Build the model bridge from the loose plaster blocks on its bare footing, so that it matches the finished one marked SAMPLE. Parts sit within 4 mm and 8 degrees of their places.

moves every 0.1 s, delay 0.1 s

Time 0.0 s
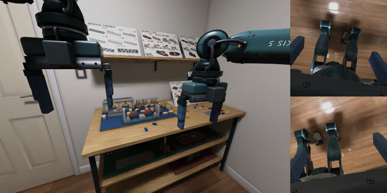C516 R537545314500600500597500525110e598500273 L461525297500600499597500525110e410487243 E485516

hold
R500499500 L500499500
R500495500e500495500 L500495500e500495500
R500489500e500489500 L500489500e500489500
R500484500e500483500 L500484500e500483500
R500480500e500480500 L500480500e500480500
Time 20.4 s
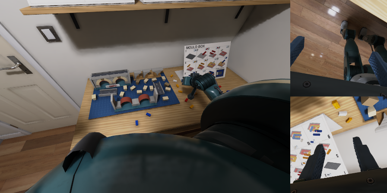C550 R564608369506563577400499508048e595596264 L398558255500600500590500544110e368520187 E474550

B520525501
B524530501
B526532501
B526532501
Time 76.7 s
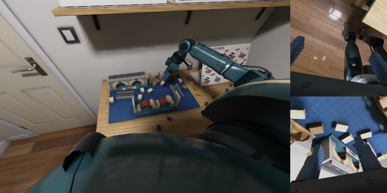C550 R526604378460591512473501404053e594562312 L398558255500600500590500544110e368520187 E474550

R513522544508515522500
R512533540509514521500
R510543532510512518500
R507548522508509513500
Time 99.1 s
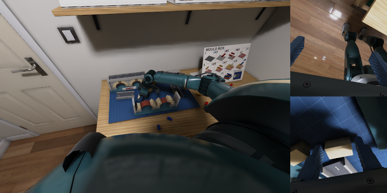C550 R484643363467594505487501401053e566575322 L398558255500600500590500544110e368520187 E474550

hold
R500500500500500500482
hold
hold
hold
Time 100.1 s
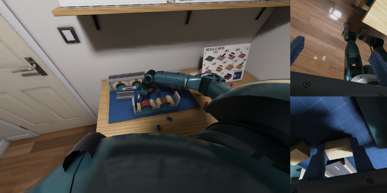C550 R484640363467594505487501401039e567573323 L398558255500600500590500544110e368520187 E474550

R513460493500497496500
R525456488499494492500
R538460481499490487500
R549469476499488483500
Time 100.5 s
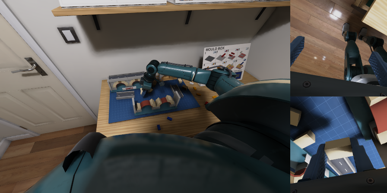C550 R494623358477597503495502400039e575565323 L398558255500600500590500544110e368520187 E474550

R556479472499486480500e526476495
R555491473500486480500
R548501477501488483500
R535510483501491487500
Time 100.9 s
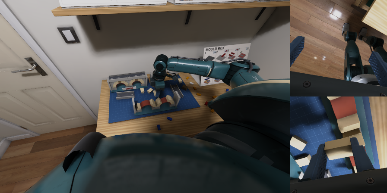C550 R517618347503600503515502401039e586557320 L398558255500600500590500544110e368520187 E474550

R519515490500495493500
R508513496500498497500
R502507499500500499500
hold
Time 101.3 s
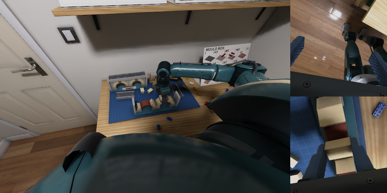C550 R522623344510599504519502402039e588558318 L398558255500600500590500544110e368520187 E474550

R500500500
hold
R500502500
R500506501
R500508501500499499500
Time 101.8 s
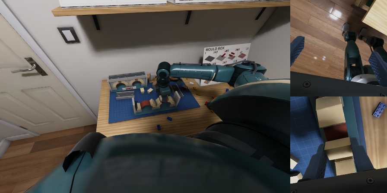C550 R522624345510599503519502402039e587559318 L398558255500600500590500544110e368520187 E474550

R500508501
R500506500
R500504500
R500502500
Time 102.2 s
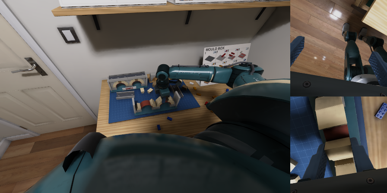C550 R522627345511599504520501402039e587560319 L398558255500600500590500544110e368520187 E474550

hold
hold
R500500500500500500514
hold
hold
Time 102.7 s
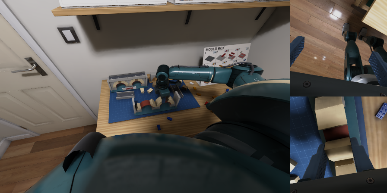C550 R522627345511599504520501402043e587560319 L398558255500600500590500544110e368520187 E474550

hold
R500499500
R500491500
R501480500
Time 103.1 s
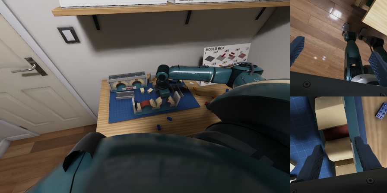C550 R522627345511599503520501402053e587559319 L398558255500600500590500544110e368520187 E474550

R501468501500501500500
R502460504499501501500
R504456512499503502500
R506457521499505502500
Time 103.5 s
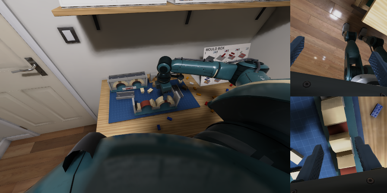C550 R523612346510599503519501402053e589554319 L398558255500600500590500544110e368520187 E474550

R510468532499507504500
R513482542499508505500e500490502
R514497548500510506500
R513508548500510506500
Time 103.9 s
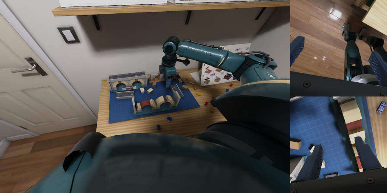C550 R527601361504600501508501400053e588550320 L398559255500600500590500544110e368520187 E474550

R512515542500509505500
R510517534501507504500
R507515524501505503500
R504511516501503502500
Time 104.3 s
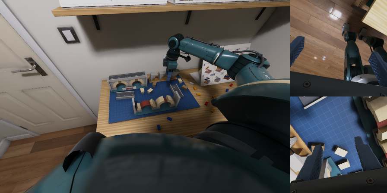C550 R532606378497600500495500400053e585553322 L398559255500600500590500544110e368520187 E474550

R502506508
hold
hold
hold
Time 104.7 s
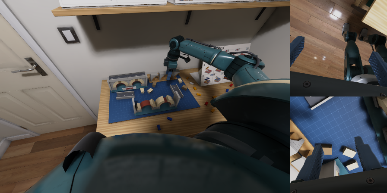C550 R533608381495600501494501400053e584553322 L398559255500600500590500544110e368520187 E474550

hold
B498497503
B496493509
B493488516
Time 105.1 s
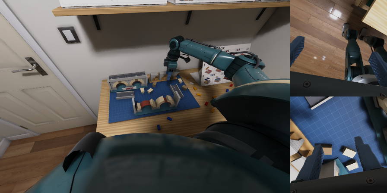C550 R533608381496600501494501400053e584553322 L398559255501600500590500544110e368520188 E474550

B490483521
B488478527
B486474532
B484471537
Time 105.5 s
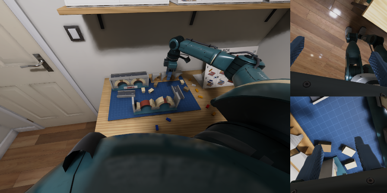C550 R533608381496600501494501400053e584553322 L398559255501600500590500544110e369520187 E474550

B483468541
B481465544
B480463546
B480462548
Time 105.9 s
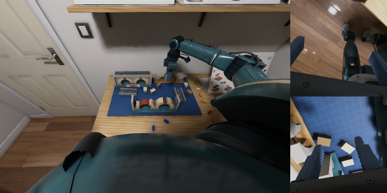C550 R533608381496600501494501400053e584553322 L398559255501600500590500544110e369520187 E474550

B480462549
B480462548
B480463547
B481464545
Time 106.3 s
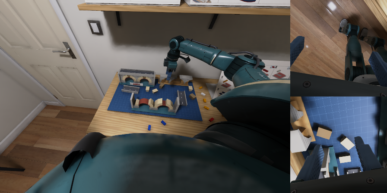C550 R533608381496600501494501400053e584553321 L398559255500600500590500544110e366520190 E474550

B482466543
B483469539
B485473535
B487477530
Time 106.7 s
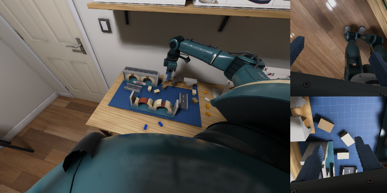C550 R533609381495600501494501400053e583553321 L398559255500600500590500544110e366520189 E474550

B489481524
B492486518
B495491512
B497495506
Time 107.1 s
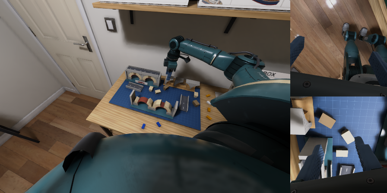C550 R533608381495600501494501400053e584553322 L398558255500600500590500544110e367520188 E474550

hold
hold
hold
hold
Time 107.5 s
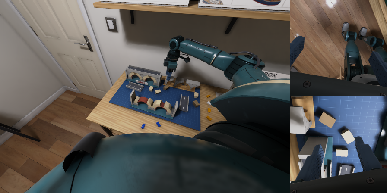C550 R533608381495600501494501400053e584553322 L398559255500600500590500544110e368520187 E474550

hold
R505500510500504502500
R510500522501508505500
R514504535502512508500
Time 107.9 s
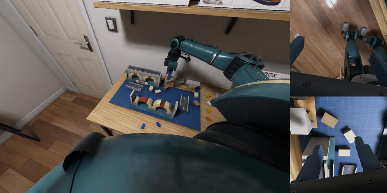C550 R535608385492600502488501401053e583554323 L398559255500600500590500544110e368520187 E474550

R518509542502515509500
R518518540502515508500
R514525532503512507500
R508526519502507504500
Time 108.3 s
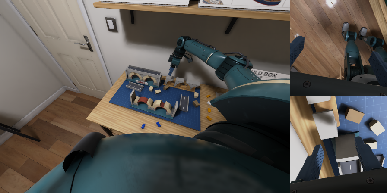C550 R542616401481598507468501405053e576557326 L398559255500600500590500544110e368520187 E474550

R503520508
R500511502
hold
hold
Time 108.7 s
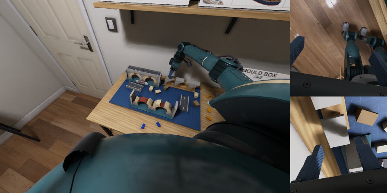C550 R543621403480598508466501406053e573559326 L398559255500600500590500544110e368520187 E474550

hold
R499508501
R499515501
R498519501
R499519501
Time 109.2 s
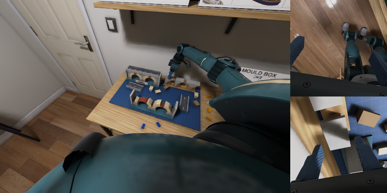C550 R543625403480598508466501406053e571561326 L398559255500600500590500544110e368520187 E474550

R499516501
R500512501
R499507501
R499505500
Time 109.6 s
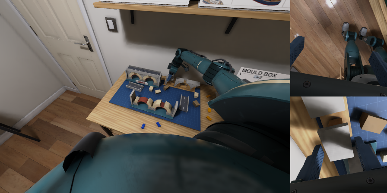C550 R542631404480598508466501406053e568563327 L398559255500600500590500544110e368520187 E474550

hold
hold
hold
R500500500500500500480
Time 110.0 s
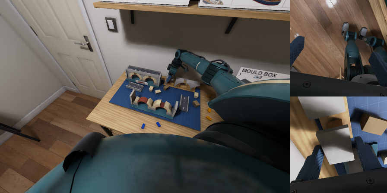C550 R542632404480598508466501406053e568563327 L398559255500600500590500544110e368520187 E474550

hold
hold
hold
hold
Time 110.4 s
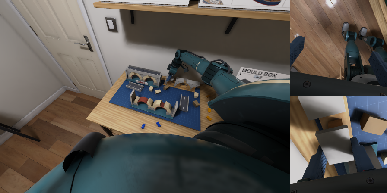C550 R542632404480598508466501406040e568563327 L398559255500600500590500544110e368520187 E474550

hold
R500494500500500500492
R501484500
R500469498501498500500
R497457494501493500500e520481499
R492455488500485500500
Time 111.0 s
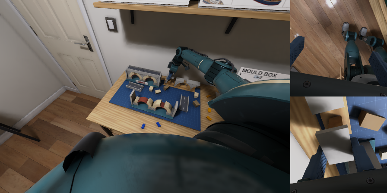C550 R542623403480598509468502405040e574559326 L398559255500600500590500544110e368520187 E474550

R486462481499477500500
R482473478500472500500
R483482478500470501500
R484487478499469501500
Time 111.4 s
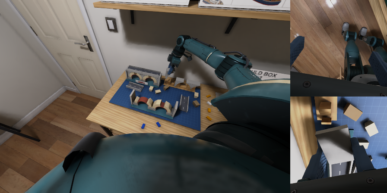C550 R536609395479598502503503400040e578554325 L398559255500600500590500544110e368520187 E474550

R486490480500469500500
R486493480500469500500
R488495480500470500500
R489496481500470500500
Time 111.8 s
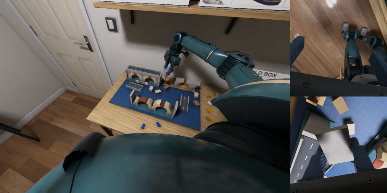C550 R530605386481598493547503412040e578554325 L398559255500600500590500544110e368520187 E474550

R491496481500470500500
R491497480500470500500e500496501
R492498480500470500500
R494498480499469500500
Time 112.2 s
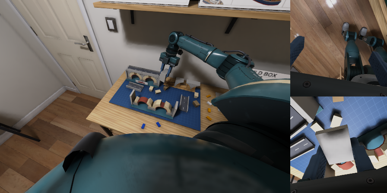C550 R526604379485598487577503437040e578554325 L398559255500600500590500544110e368520187 E474550

R494499480499469500500
R495499479500470500500
R497499479500470500500
R499499479500470500500
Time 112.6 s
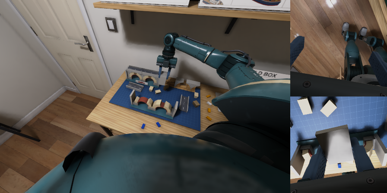C550 R523604369494598481599503483040e579554325 L398559255500600500590500544110e368520187 E474550

R500500479500470499500
R501500478500470499500
R502500477500470500500
R504500477500470500500e509495496
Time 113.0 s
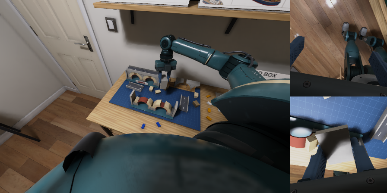C550 R523604361503598481597501523040e581554324 L398559255500600500590500544110e368520187 E474550

R505500477500470500500
R507499476500470500500
R509500473499470499500
R511501470499470499500
